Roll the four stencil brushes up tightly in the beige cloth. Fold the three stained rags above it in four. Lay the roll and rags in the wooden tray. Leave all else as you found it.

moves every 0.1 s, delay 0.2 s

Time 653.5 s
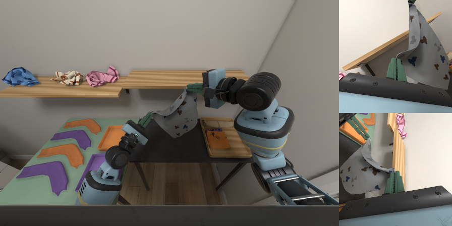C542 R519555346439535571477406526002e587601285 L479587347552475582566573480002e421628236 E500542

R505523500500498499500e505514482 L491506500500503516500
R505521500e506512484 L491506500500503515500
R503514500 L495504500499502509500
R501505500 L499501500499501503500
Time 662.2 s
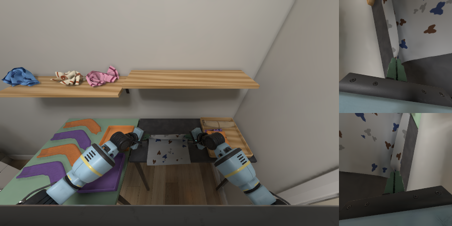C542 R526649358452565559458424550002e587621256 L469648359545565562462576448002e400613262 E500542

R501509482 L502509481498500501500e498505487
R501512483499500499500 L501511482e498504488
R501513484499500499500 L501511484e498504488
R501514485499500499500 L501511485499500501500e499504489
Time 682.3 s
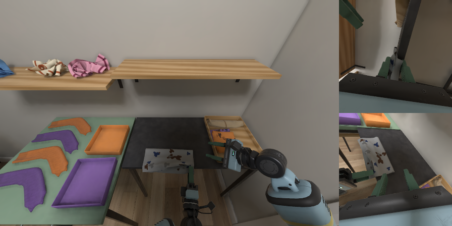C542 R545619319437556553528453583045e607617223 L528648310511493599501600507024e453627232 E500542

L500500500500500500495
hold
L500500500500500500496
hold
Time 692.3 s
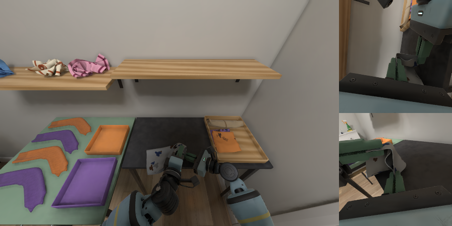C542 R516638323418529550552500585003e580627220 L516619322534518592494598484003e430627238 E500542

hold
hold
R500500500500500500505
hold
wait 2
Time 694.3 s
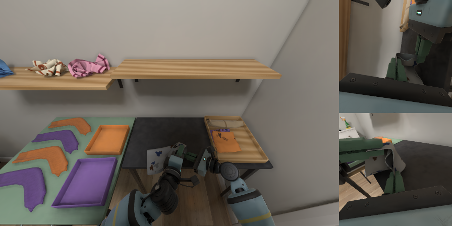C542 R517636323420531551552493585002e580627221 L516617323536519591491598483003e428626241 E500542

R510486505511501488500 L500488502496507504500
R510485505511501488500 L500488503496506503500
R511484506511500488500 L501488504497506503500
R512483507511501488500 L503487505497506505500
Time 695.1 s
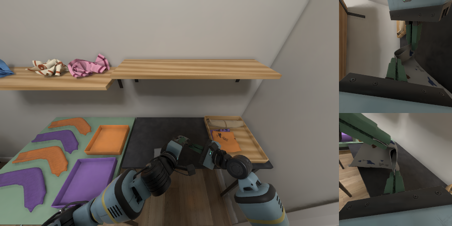C542 R526623328434539564544451576002e587625224 L518607326548532582477594477003e423619256 E500542

R514477509508501486500e508495514 L507485508497506506500
R514477509508501487500 L508485507497506506500
R515476510509502487500 L509484508497506506500
R514477511507502487500 L509485509497506505500
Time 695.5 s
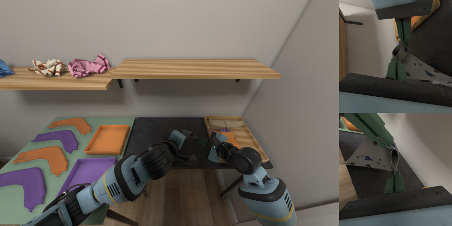C542 R533614332444544571533434567002e590624229 L521601329553540575467591475003e425612267 E500542

R513475511505501487500 L510483510498506505500
R513474512504500488500 L511483511498505505500
R514473513504500489500e509488527 L512483512498504504500
R514473513504500489500e508487528 L512483512499505504500
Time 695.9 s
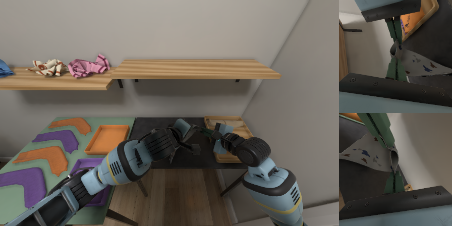C542 R539603337455546577520422559002e594621237 L525594333556547568457587475003e428604277 E500542

R514472512503500488500e509484528 L512483511499505504500
R513472512503500488500 L511483511499505504500
R513472513504500488500 L512482512498505504500
R514474513504500488500 L512483512498505504500
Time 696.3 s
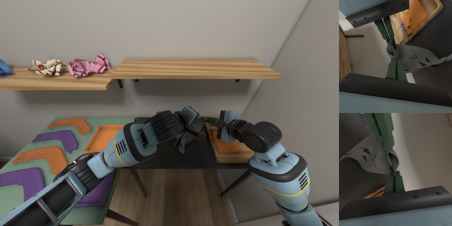C542 R545591342463549579506416554002e598615249 L530587337557552563450583477003e433596285 E500542

R513474512503500489500 L512483511499504504500
R511478510503500491500 L509487509499503504500
R508484507502500493500 L506490506499503503500
R504492504 L503495503
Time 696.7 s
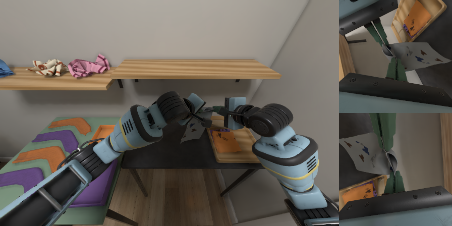C542 R551580348472550582491414550002e602606260 L536579342559557558443580479003e439587292 E500542

hold
R500500500 L500500500
hold
hold
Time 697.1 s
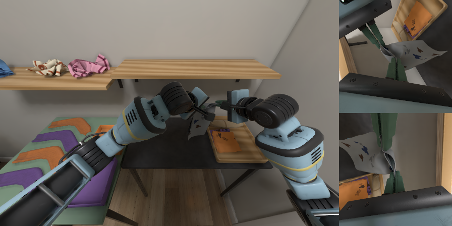C542 R553576350475551583486414549002e604602264 L538577344558559556441578480003e441583293 E500542

hold
hold
hold
hold
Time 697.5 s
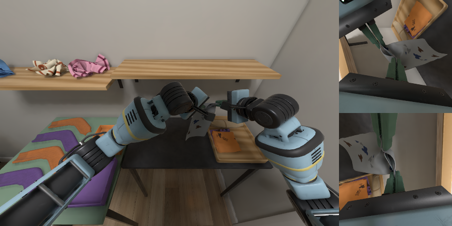C542 R553576350475550583486414548002e604602264 L538577344559559556441578480003e441583293 E500542

hold
hold
hold
hold
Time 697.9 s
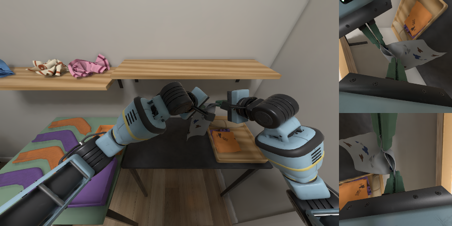C542 R553576350475550583486414548002e604602264 L538577344559559556441578480003e441583293 E500542

hold
hold
hold
hold
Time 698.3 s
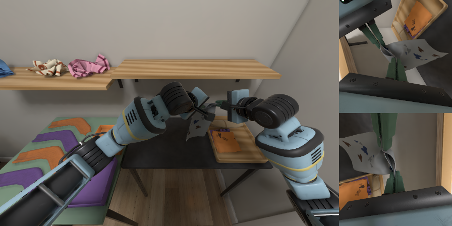C542 R553576350475550583486414548002e604602264 L538577344559559556441578480003e441583293 E500542

hold
hold
hold
hold
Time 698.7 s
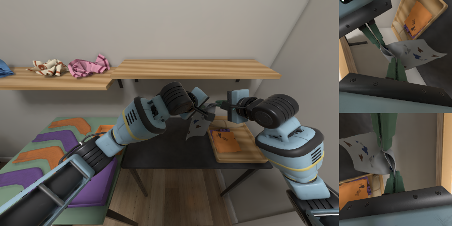C542 R553576350475550583486414548002e604602264 L538577344559559556441578480003e441583293 E500542

hold
hold
hold
hold
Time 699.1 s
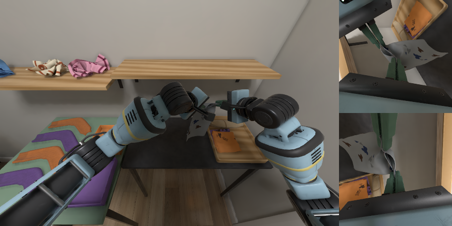C542 R553576350475550583486414548002e604602264 L538577344559559556441578480003e441583293 E500542

hold
hold
hold
hold
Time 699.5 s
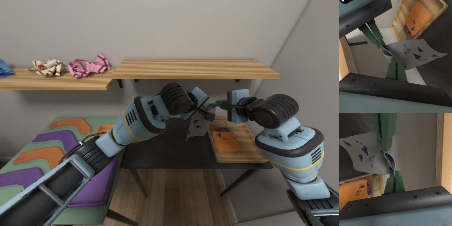C542 R553576350475550583486414548002e604602264 L538577344559559556441578480003e441583293 E500542

hold
Re496503500
Re487509500
Re479513501
Re474515501
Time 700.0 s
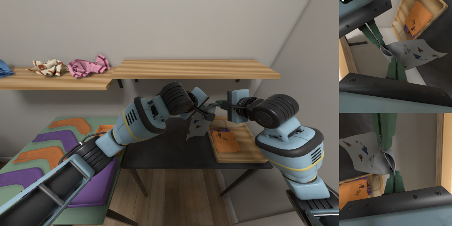C542 R553575350475550583486414548002e603603264 L538577344559559556441578480003e441583293 E500542

Re472514501
Re473512500
R500501500
hold
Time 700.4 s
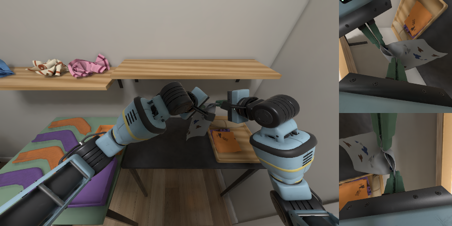C542 R553575349475550583486414548002e593609264 L538577344559559556441578480003e441583293 E500542

hold
hold
hold
hold
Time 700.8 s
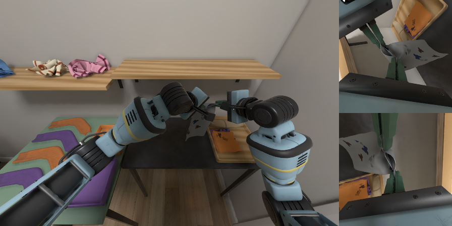C542 R553576350475550583486414548002e589610264 L538577344559559556441578480003e441583293 E500542

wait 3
B500499492
B500498477
B500497460
B499496447
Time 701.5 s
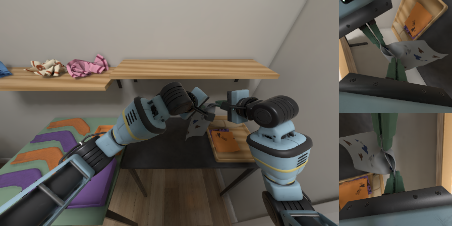C542 R553576350475551583486414548002e589610265 L538577344559559556441578480003e441583293 E500542

B499496438
B499496435
B500495436
B500495443
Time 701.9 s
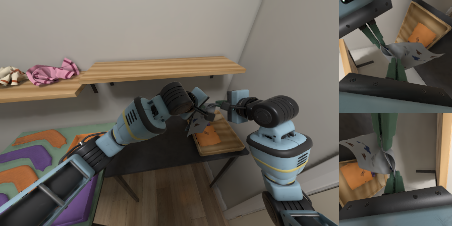C542 R553576350475550583486414548002e587610266 L538577344558559556441578480003e439583292 E500542

B500497456
B499498471
B500499488
hold
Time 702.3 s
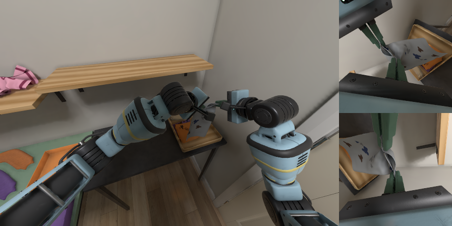C542 R553576350475550583486414548002e588610265 L537577344558559556440578480003e440583293 E500542

hold
hold
hold
hold
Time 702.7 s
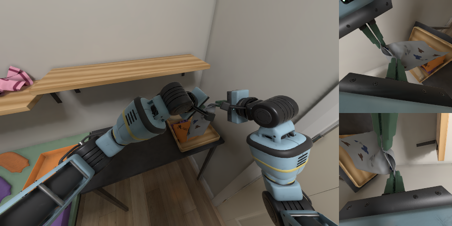C542 R553576350475551583486414549002e589610264 L538577344559559556441578480003e441583293 E500542

hold
hold
hold
hold
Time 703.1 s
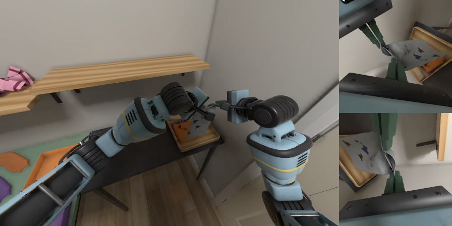C542 R553576350475550583486414548002e589610264 L538577344558559556441578480003e441583293 E500542

hold
hold
hold
hold
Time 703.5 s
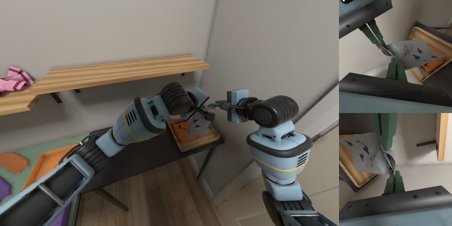C542 R553576350475550583486414548002e589610264 L538577344558559556441578480003e441583293 E500542

hold
hold
hold
hold
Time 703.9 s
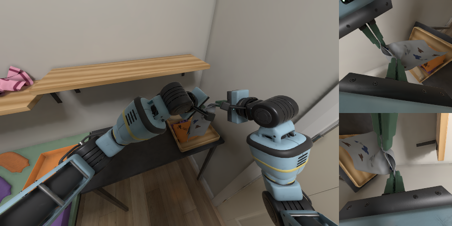C542 R553576350475550583486414548002e589610264 L538577344558559556441578480003e441583293 E500542

hold
hold
hold
hold
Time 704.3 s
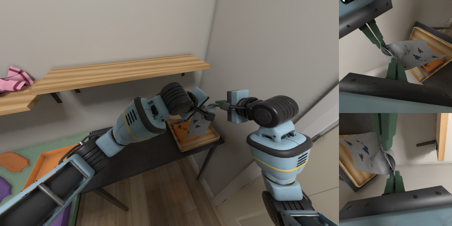C542 R553576350475550583486414548002e589610264 L538577344558559556441578480003e441583293 E500542

hold
hold
hold
hold
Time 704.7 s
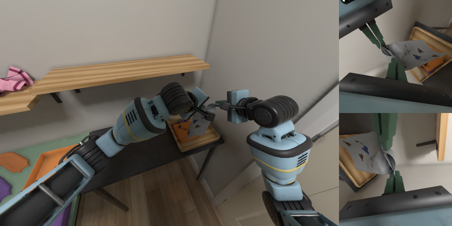C542 R553576350475550583486414548002e589610264 L538577344558559556441578480003e441583293 E500542

hold
hold
hold
hold
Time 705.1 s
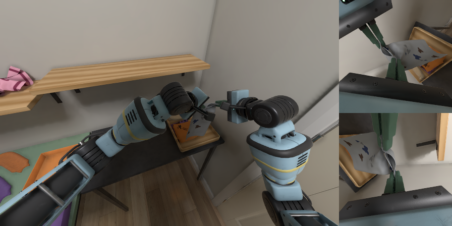C542 R553576350475550583486414548002e589610264 L538577344558559556441578480003e441583293 E500542

hold
hold
hold
hold
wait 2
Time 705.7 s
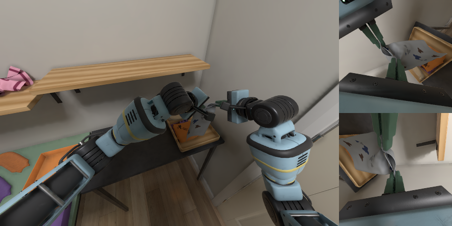C542 R553576350475550583486414548002e589610264 L538577344558559556441578480003e441583293 E500542

hold
R500501497 L501502496
R501502493 L501504492
R502503488 L502506487
R502504485500499500500 L503507484
R502504484 L503508483
